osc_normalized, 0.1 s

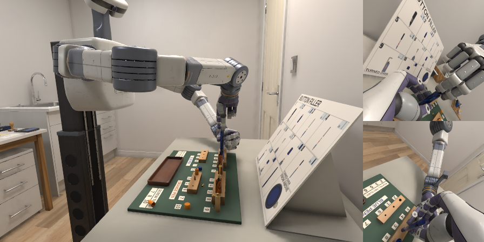R 544 -48 951, -2 -1 -100, -15 99 -1, 18, tips 15 30 124, 23 63 125, 6 63 126, -10 41 65, -21 39 60. L 546 -42 898, -39 -92 0, -92 39 1, 9, tips 15 -35 124, 24 -59 125, 6 -59 125, -10 -43 56, -22 -42 51. Base. Camera 570 -825 1121, -22 96 -18, 97 22 -3

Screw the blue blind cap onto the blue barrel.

[-0.003, 0.001, -0.002, 0.006, 0.005, 0.322, 0.62, 0.000, 0.000, 0.000, 0.000, 0.000, 0.000, 0.000, 0.000, 0.000, 0.000, 0.000, 0.000, 0.000, 0.000, 0.000, 0.000, 0.000, 0.000, 0.000, 0.000, 0.000, 1.00, 0.000, 0.000, 0.000, 0.000, 0.000, 0.000, 0.000, 0.000, 0.000, 0.000, 0.000, 0.000, 0.000, 0.000, 0.000, 0.000, 0.000, 0.000]
